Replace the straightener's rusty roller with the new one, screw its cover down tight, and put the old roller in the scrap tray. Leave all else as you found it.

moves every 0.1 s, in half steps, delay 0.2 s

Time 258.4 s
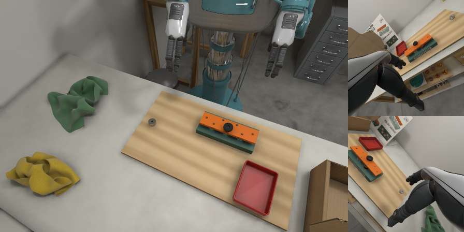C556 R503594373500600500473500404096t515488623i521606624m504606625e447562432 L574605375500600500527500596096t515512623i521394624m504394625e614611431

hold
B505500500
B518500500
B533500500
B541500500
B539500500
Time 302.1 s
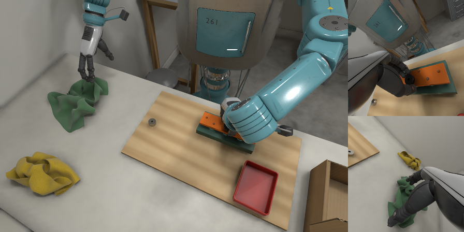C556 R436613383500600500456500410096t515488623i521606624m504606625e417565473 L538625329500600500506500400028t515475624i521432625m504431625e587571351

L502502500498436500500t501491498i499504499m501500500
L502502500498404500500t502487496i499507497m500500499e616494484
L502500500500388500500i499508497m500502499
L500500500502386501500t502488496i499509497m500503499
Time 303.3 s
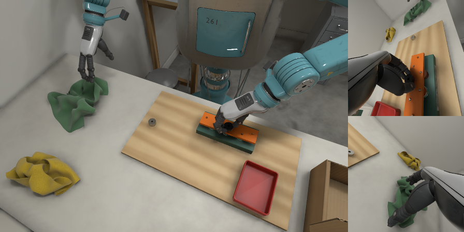C556 R436613383500600500456500410096t515488623i521606624m504606625e417565473 L539625329501600500596499529020t515470624i521434625m504436624e627551353

L500500498500436500500e497518495
L500498498500424500500
L500498498498408500500
L499500496498396500500e433498488
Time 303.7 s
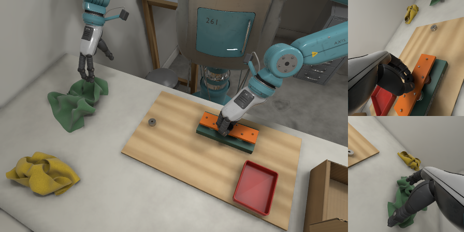C556 R436613383500600500456500410096t515488623i521606624m504606625e417565473 L539625330501600500571499570020t515470624i521434625m504435624e625552352

L499498496499388502500
L501498496500386500500e402502493
L501500498500386500500
L501498498500384498500e400516504
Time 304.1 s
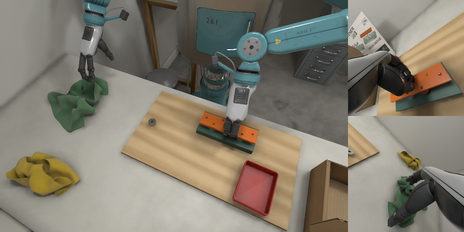C556 R436613383500600500456500410096t515488623i521606624m504606625e417565473 L538625329500600500500500600020t515471624i521435625m504436624e608553350

L501500498500384498500
L501500498500386498500e417526512
L504500499502386500500e426518516
L504500499502414500500e444504516
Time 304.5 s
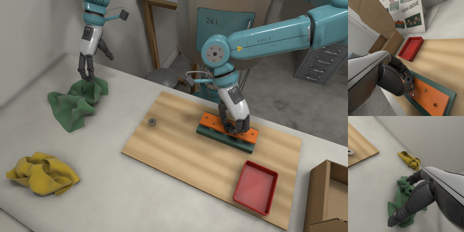C556 R436613383500600500456500410096t515488623i521606624m504606625e417565473 L538625329500600500426500567020t514471624i521435625m504436624e589558351

L502498500500460498500
L502498500500490500500
hold
Lt503486497i500508498m500501500
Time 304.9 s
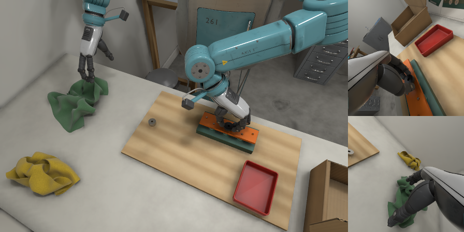C556 R436613383500600500456500410096t515488623i521606624m504606625e417565473 L538625329500600500406500534020t514471624i521435625m504436624e581558353

Lt502493499i500504499
L504500499502504500500t500501500i499500500m500500499
L504500499502514500500i499499500m500499500
L502500500500524500500t500501500i500498500m500498500
L500500500500550502500t500501500i500497500m500497501
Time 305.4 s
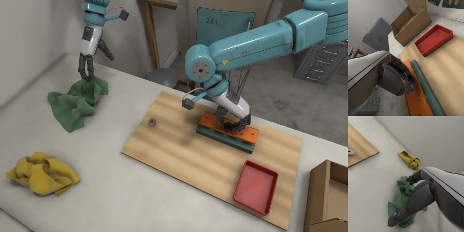C556 R436613383500600500456500410096t515488623i521606624m504606625e417565473 L538625329500600500408500538024t514474624i521435625m504436624e582558353

L500500500502586501500m500497500
L500500500502608500500t499501499e572462491
L500500502500612500500
L500500502500612500500
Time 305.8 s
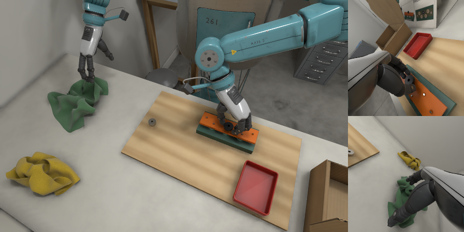C556 R436613383500600500456500410096t515488623i521606624m504606625e417565473 L538625329500600500442500581028t514475624i521432625m504433624e592553351

L500500500500612500500e598488497
L500500500500612502500t501501500i500499500m500498500e602490504
L500500500502614501500t501501501m500498501
L500498500502606501500i500498500m500498501e581500511
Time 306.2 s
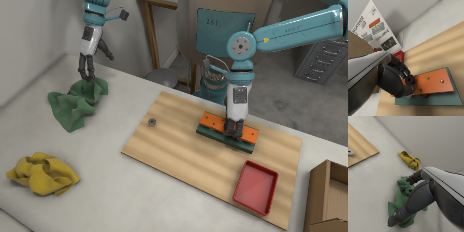C556 R436613383500600500456500410096t515488623i521606624m504606625e417565473 L538625329501600500521500598029t514476623i521432625m504432624e612550351

L502502500502592501500e556496511
Re500498502 L500500498500582502500e531486511
L500500498500572502500
L499498496500564502500
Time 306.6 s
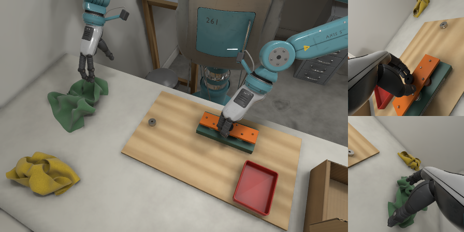C556 R436613383500600500456500410096t515488623i521606624m504606625e417565473 L539625330501600500580499560032t515477624i521430625m504430625e624548353

L499498494500560502500e517540494
L501500496500560500500
L502502500500568500500
L500500500500576500500
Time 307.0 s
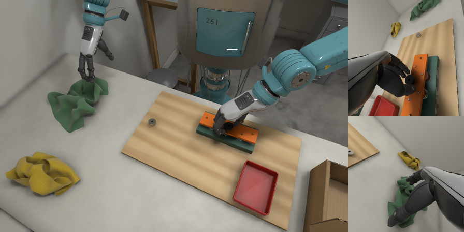C556 R436613383500600500456500410096t515488623i521606624m504606625e417565473 L538625329500600500598500519032t515477624i521430625m504430625e627554352

L500500500500582500500
L500500500500596500500
L500502500500608500500e412534485
L498502500500614500500
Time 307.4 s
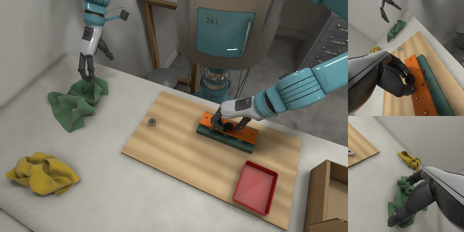C556 R436613383500600500456500410096t515488623i521606624m504606625e417565473 L539625329500600500591500459032t515477624i521430625m504430625e621568349

L498500500498614500500
L498500500498614500500e364504509
L498500500498604499500
L498498500497564497500
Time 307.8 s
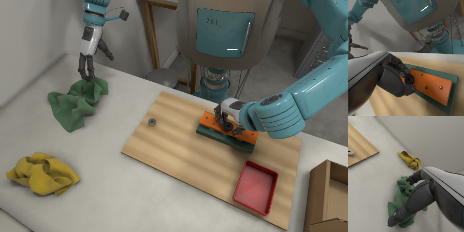C556 R436613383500600500456500410096t515488623i521606624m504606625e417565473 L538625329498600501531501405032t515477624i521430625m504430625e596571349

hold
hold
hold
L500500500500498498500t500496500i500502500m500503500
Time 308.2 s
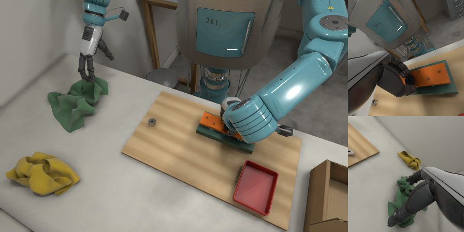C556 R436613383500600500456500410096t515488623i521606624m504606625e417565473 L538625329499600500504501400032t515477624i521430625m504430625e587571351

L500500500500492498500t500490500i500508500m500508500
L501500498500482500500t500494500i500511500m500510500
L500500498500468500500t501500500i500507500m500505500
L500500500500434500500t501497499i500501500m500500499e579496485
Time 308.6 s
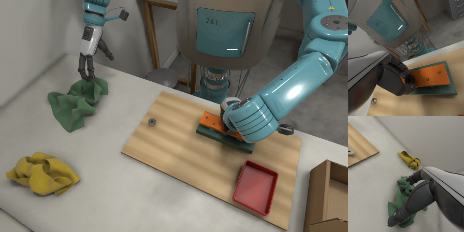C556 R436613383500600500456500410096t515488623i521606624m504606625e417565473 L538625329500600500510500400022t514472625i521434626m504436625e588571350

L501502498498404500500t502489497i500504498m500501499
L503500497498388500500t501483495i500507497m500502498e630488493
L502500500500384502500t502483495i499510496m500505498
L500500500500384502500i499511497e608472513
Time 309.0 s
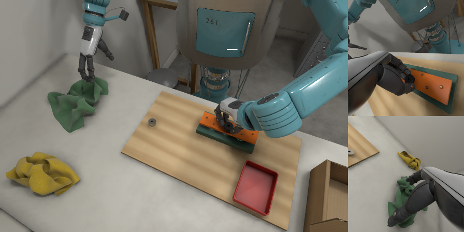C556 R436613383500600500456500410096t515488623i521606624m504606625e417565473 L538625329501600499565499424020t515470624i522434625m504436625e609570348

L500500498500388502500e580444517
L500498498500406502500
L500498500499424502500t501485496m501504499
L500500498499434502500e503432514
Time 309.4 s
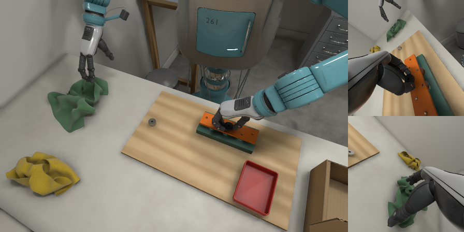C556 R436613383500600500456500410096t515488623i521606624m504606625e417565473 L539625329501600500600499493020t515470624i521434625m504437625e626560351

L500500498500436502500
L500500500502440500500e484448510
L500500500502442500500e491478504
L500500498500440500500
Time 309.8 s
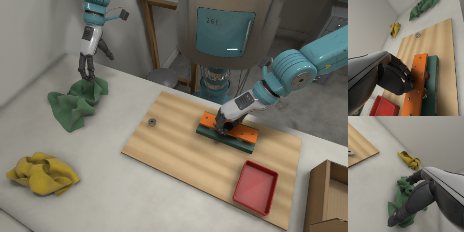C556 R436613383500600500456500410096t515488623i521606624m504606625e417565473 L538625329501600500592499538020t515470624i521435625m504436625e625547354

L500500498500428500500
L500500498498412500500
L500500498498398500500e437504489
L500500498500390500500e418496491
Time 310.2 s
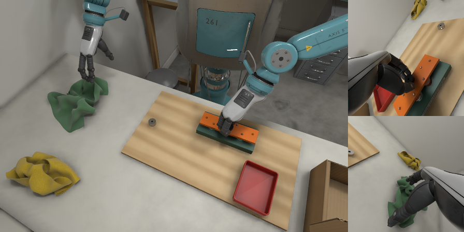C556 R436613383500600500456500410096t515488623i521606624m504606625e417565473 L538625329501600500560499580020t515470624i521435625m504436625e620547353

L500500498500386500500
L501500498498386500500e399506500
L501500498500386498500
L501500498500386498500
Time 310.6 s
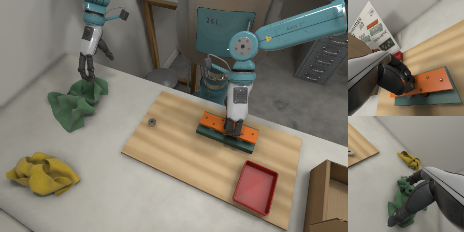C556 R436613383500600500456500410096t515488623i521606624m504606625e417565473 L538625329500600500483500599020t514471624i521435625m504437625e601547352

L501500498500384500500e418530510
L502500500500384500500
L502500500500406500500
L502500500502452500500
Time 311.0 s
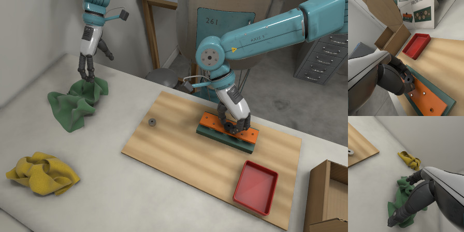C556 R436613383500600500456500410096t515488623i521606624m504606625e417565473 L538625329500600500415500553020t514471624i521436625m504437625e584554353

L502500500502486500500t504484495
hold
hold
L502500500500504500500t501491498i499505499m500502499
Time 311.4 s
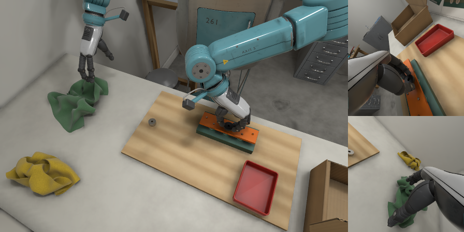C556 R436613383500600500456500410096t515488623i521606624m504606625e417565473 L538625329500600500406500533020t515471624i521436625m504437625e581556354

L502500500500508500500t500499500i500501500m500501500
L502500500500518500500t499501500i500499500m500499500
L502500500500534500500t499501500i500499500m500498500e518482498
L500502500500566500500t499501500i500498500m500497500
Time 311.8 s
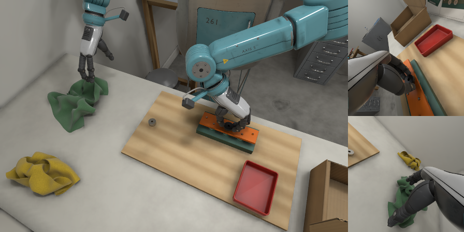C556 R436613383500600500456500410096t515488623i521606624m504606625e417565473 L538625329500600500408500539022t515473625i521435626m504437625e582556354

L500500500500596500500t499502500i500497500m500496500
L502500500500612500500t500504499i500496500m500495500e576462492
L500500500500614500500
L500500502502614500500t501502499
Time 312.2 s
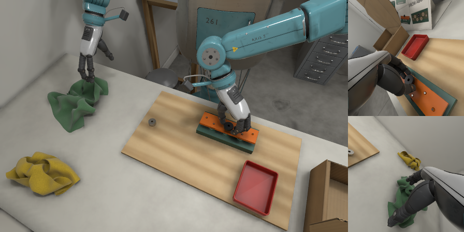C556 R436613383500600500456500410096t515488623i521606624m504606625e417565473 L538625329500600500448501586029t514476625i521432625m504432625e593549352

L500500500502614501500t501500500m500499500e598492498
L500500500500612502500
L500500502500610502500e595502508
L500498500500600502500t500499500
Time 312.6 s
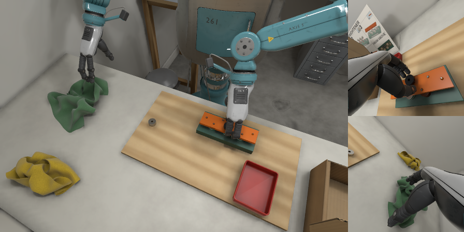C556 R436613383500600500456500410096t515488623i521606624m504606625e417565473 L538625329501600500529500596033t515478624i521430625m504430625e613547352

L500500500502586501500e542486512
L500500498502578500500
L499498496500568502500
L499498496500560502500e520524497
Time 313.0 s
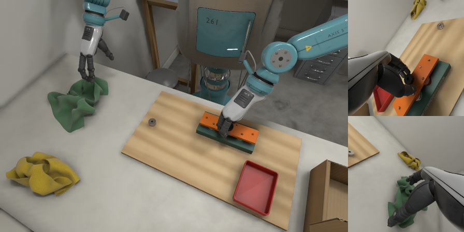C556 R436613383500600500456500410096t515488623i521606624m504606625e417565473 L538625330501600500582499557032t515477624i521430625m504430625e623545354

L501500498500556500500e526558489
L500500498500558500500e523580486
L501502498500566500500
L502500500500576500500
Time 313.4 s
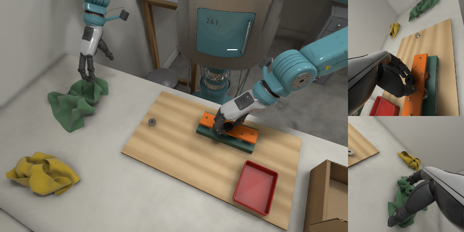C556 R436613383500600500456500410096t515488623i521606624m504606625e417565473 L538625329501600500598499517032t515477624i521430625m504430625e627555352

L500500502500584502500
L498502500500596502500e437544485
L498502500498608500500
L498500500498614500500
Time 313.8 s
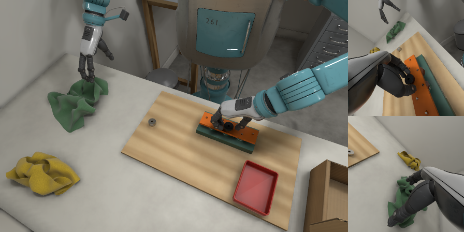C556 R436613383500600500456500410096t515488623i521606624m504606625e417565473 L539625329500600500591500458032t515477624i521430625m504430625e621568349

L500502500500614498500e370512499
L500502498500614498500
L498498500498602499500
L499498502498560499500
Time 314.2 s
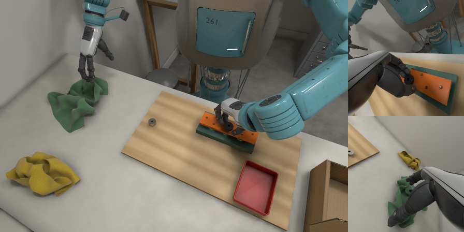C556 R436613383500600500456500410096t515488623i521606624m504606625e417565473 L538625329499600501529501404032t515477624i521430625m504430625e595571349

L502500500497520497500
L503500495
L500500498
hold
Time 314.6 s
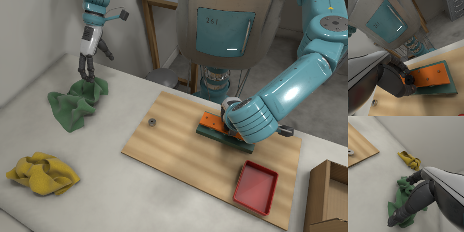C556 R436613383500600500456500410096t515488623i521606624m504606625e417565473 L539625329499600501503501400032t515477624i521430625m504430625e586571351

Lt500497500i500504500m500504500
L502500500500496500500t500491500i500510500m500509500
L500500500500490500500t500499500i500502500m500501500
L500500500500480500500t500494499i500504499m500501499
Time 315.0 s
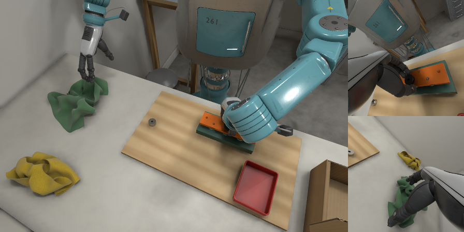C556 R436613383500600500456500410096t515488623i521606624m504606625e417565473 L538625329500600500504500400026t515474624i521434626m504433625e586571351

L500500498500462500500t501490497i499506497m500501498e543494490
L500500498500428500500t501488497i499507498m500503499
L500500498498400500500t501494499i499505499m500502500e620492487
L500500500498388500500
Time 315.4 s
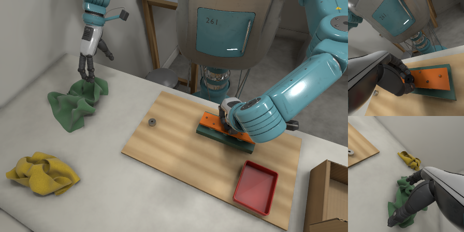C556 R436613383500600500456500410096t515488623i521606624m504606625e417565473 L538625329500600500534500406021t515471624i521434625m504435624e597571349

L500500500500386502500t500494499i500507498e619478506
L500500498500386502500t501492498i500508498m500502499
L500500498500392502500t501489497i500509497m500502499e579448518
L500500498499410502500t501488497i499509497m500503499
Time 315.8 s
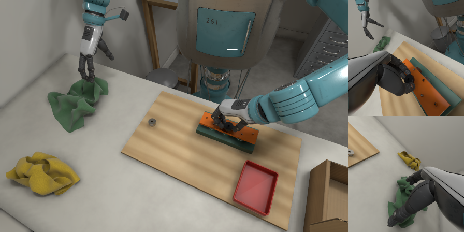C556 R436613383500600500456500410096t515488623i521606624m504606625e417565473 L538625329501600500592499462021t515471624i522435625m504435625e621566349

L500498498499426502500t501487496i499510497
L500498498500434502500e497428513
L500500498500436502500
L500500498500440500500e488454509
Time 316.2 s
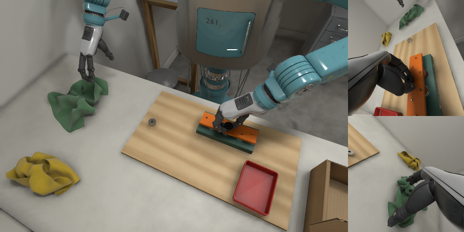C556 R436613383500600500456500410096t515488623i521606624m504606625e417565473 L538625329501600500598500520020t515471624i522435625m504436624e627552353

L500500498500442500500
L501500498500440500500
L500500498500426500500
L499500496500408500500
